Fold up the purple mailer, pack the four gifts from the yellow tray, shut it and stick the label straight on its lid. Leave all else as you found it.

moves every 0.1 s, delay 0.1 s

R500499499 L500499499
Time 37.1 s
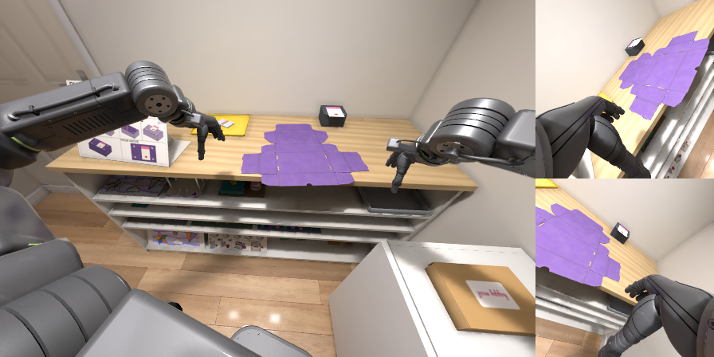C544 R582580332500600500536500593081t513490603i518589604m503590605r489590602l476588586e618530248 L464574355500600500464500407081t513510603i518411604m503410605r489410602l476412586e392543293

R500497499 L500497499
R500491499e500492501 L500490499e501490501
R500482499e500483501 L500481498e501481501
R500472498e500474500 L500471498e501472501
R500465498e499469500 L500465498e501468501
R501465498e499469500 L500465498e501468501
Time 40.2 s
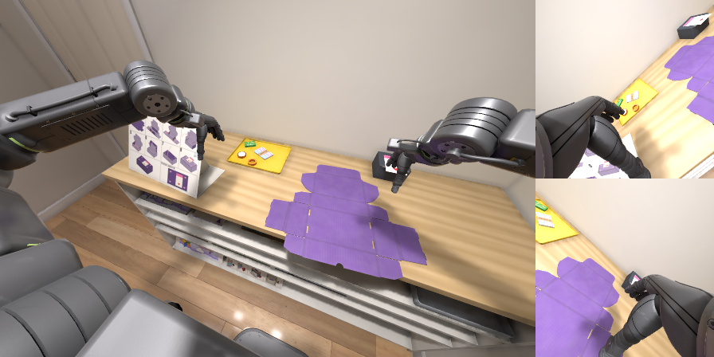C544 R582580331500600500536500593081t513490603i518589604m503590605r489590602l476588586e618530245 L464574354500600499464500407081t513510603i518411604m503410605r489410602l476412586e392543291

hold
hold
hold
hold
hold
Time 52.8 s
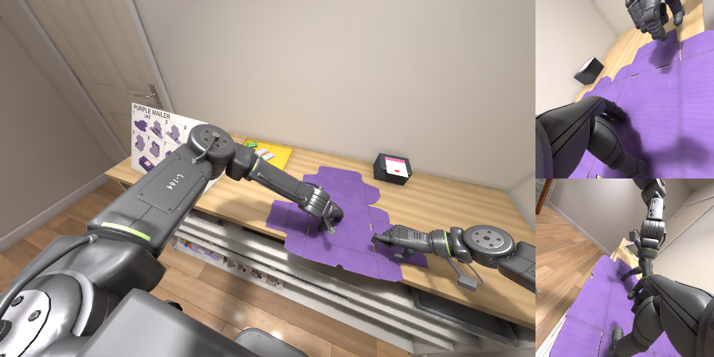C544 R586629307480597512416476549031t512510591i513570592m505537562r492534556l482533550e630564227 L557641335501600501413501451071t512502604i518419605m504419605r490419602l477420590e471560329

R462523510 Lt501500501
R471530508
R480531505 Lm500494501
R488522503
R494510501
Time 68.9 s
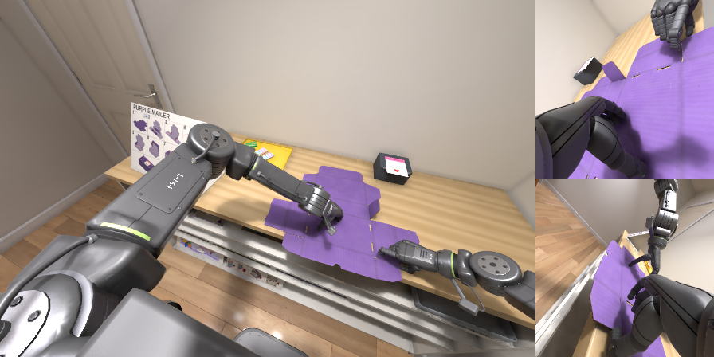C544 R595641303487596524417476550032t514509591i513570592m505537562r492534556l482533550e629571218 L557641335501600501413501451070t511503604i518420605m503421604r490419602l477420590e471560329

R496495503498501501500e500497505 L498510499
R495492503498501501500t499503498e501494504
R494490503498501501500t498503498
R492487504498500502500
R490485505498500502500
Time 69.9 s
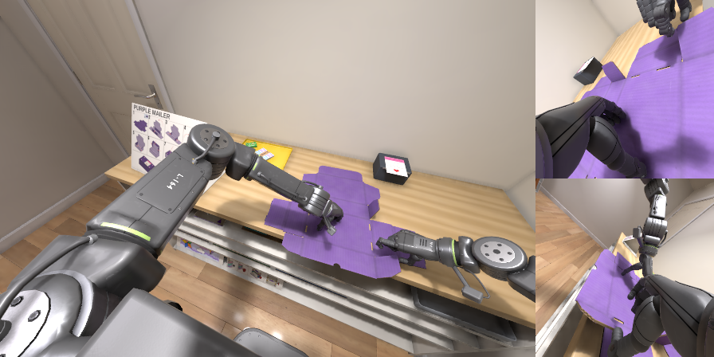C544 R589630306484597518418477552031t513510591i513570592m505537562r492534556l482533550e630567220 L557641336501600501413501451070t510503604i517420605m502421604r490419602l477420590e471560329

R453505517495498504500e495504533
R455520516e493510534
R461531514t499496501e492513532
R471534510t500495500e492516525
R479530506t500496500
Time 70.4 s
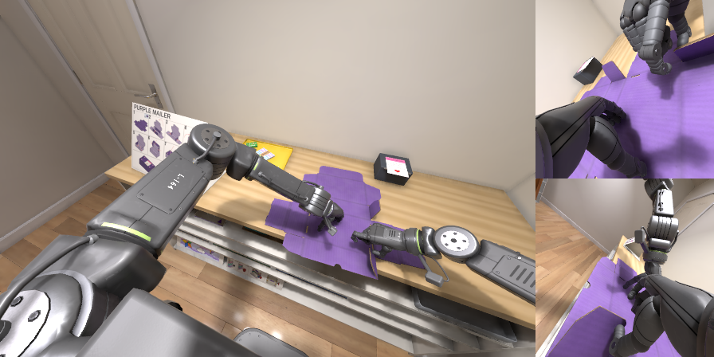C544 R573633310480597513418477552029t512512590i513570592m505537562r492534556l482533550e629568231 L557641335501600501413501451070t511503604i518420605m503421604r490419602l477420590e472560328

R488522503
R494510502t501497500
R499494500
R503479499t501498500
R510465497
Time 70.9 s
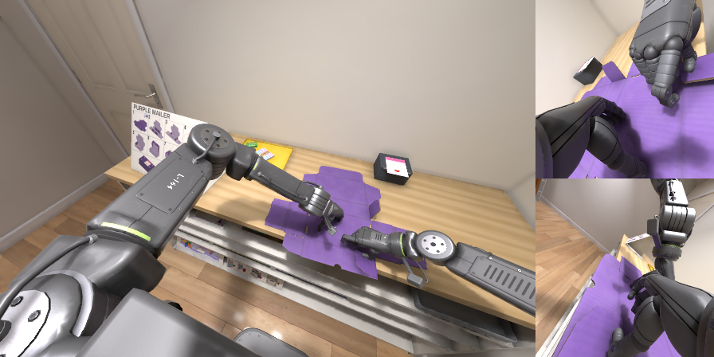C544 R570639311480597513418476552032t512509591i513570592m505537562r492534556l482533550e627572235 L557641335501600501413501451070t511503604i518420605m503421604r490419602l477420590e471560329

R517458496
R534460500499500500500e507480481
R549467505498500499500t501501500
R563474510498500498500t500501500
R571481512498500497500
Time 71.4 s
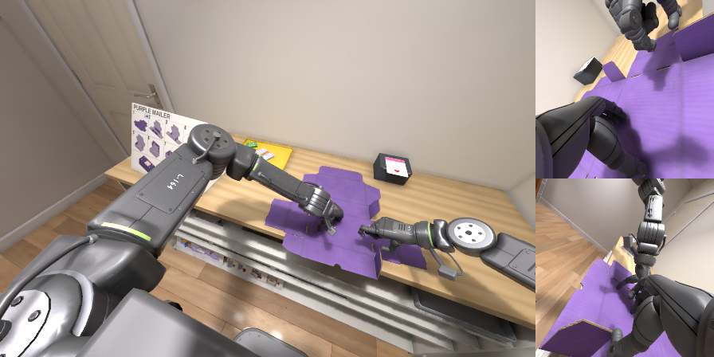C544 R581625311481597513418477552032t513508591i513570592m505537562r492534556l482533550e630566229 L557641335501600501413501451070t511503604i517420605m503421604r490419602l477420590e471560329

R578493513497500496500
R583506514497500496500
R581522514497500496500e493511524
R574534512497500495500e490514530
R557544507497500495500e488518529
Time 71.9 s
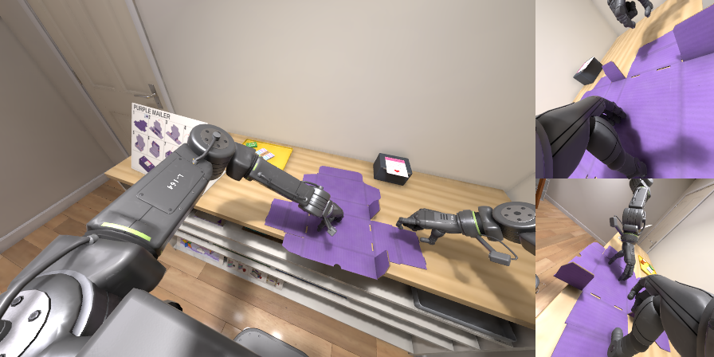C544 R610625316484598509417482552032t513509591i513570592m505537562r492534556l482533550e629566231 L557641335501600501413501451070t511503604i517420605m503421604r490419602l477420590e471560329

R539548502497500495500e488520525
R521539499498500496500
hold
hold
hold
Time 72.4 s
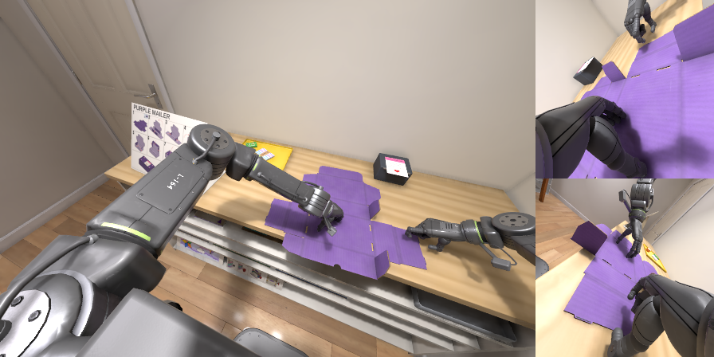C544 R623639317489599507416487553032t513509591i513570592m505537562r492534556l482533550e625572240 L557641335501600501413501451070t511503604i517420605m503421604r490419602l477420590e471560329

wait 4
R500501501
hold
hold
hold
R499508500500500499500
R498515501499500498500
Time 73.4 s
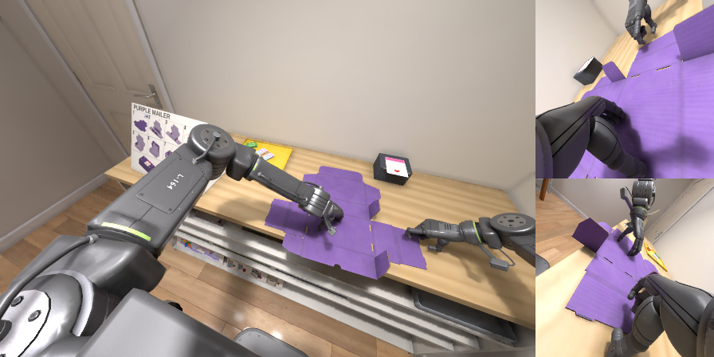C544 R623640317489599506416488553032t513509591i513570592m505537562r492534556l482533550e625573240 L557641335501600501413501451070t511503604i517420605m503421604r490419602l477420590e471560329

R497517501498500497500
R496514502
R493509502
R491505503
R489504503
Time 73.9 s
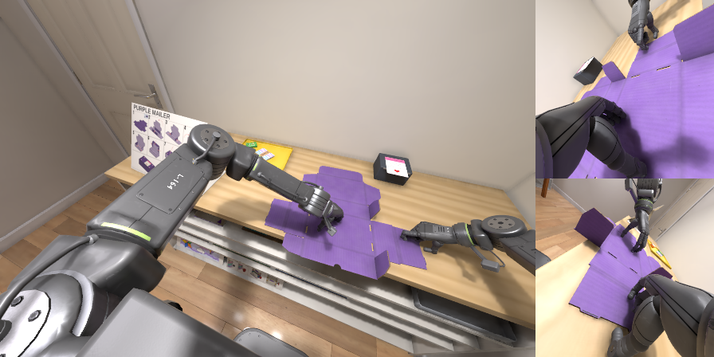C544 R623644318492600505416491553032t512509591i513570592m505537562r492534556l482533550e624575242 L557641335501600501413501451070t511503604i517420605m503421604r490419602l477420590e471560329

R490503503
R493501502503500505500
R496497501506500510500t502501500
R497495501508500514500
R498493501509500515500
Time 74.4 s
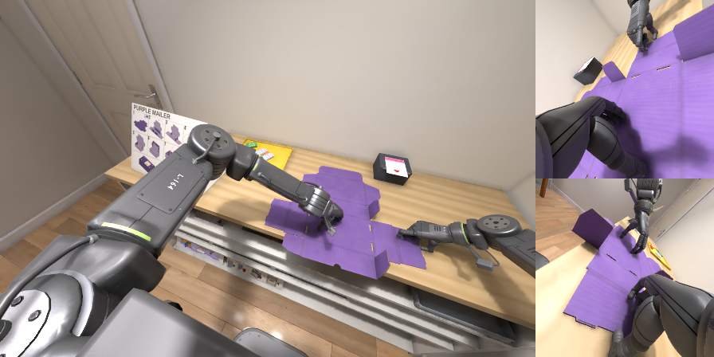C544 R620644318490599507416488553033t511507591i513570592m505537562r492534556l482533550e624575242 L557641335501600501413501451070t511503604i517420605m503421604r490419602l477420590e471560329

R497491500510500515500t503503499
R497489500510500514500
R497488500509500514500t503504498
R496488501508500513500t503505498
R494487502506500510500e497510496
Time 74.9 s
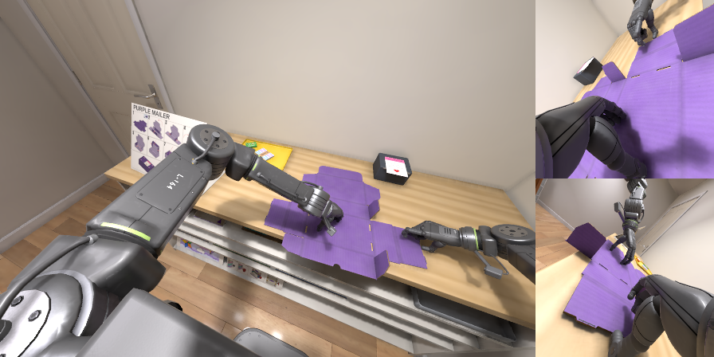C544 R620640318472594518420466550034t512507592i513570592m505537562r492534556l482533550e623579240 L557641335501600501413501451070t511504604i517421605m503422604r490419602l477420590e470560329

R491485502504500507500t503506498
R487482504
R483480505t503506498
R478480507500500501500
R474482509499500500500
